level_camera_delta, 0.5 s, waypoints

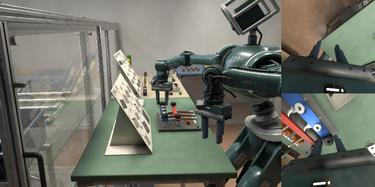R 107 412 1435, 0 100 0, -90 0 44, 39. L 224 358 817, 0 100 0, -61 0 79, 46. Base. Camera 493, -1 24 97, 100 4 0

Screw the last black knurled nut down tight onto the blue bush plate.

R500500500500368500500 L500500500 B500500500
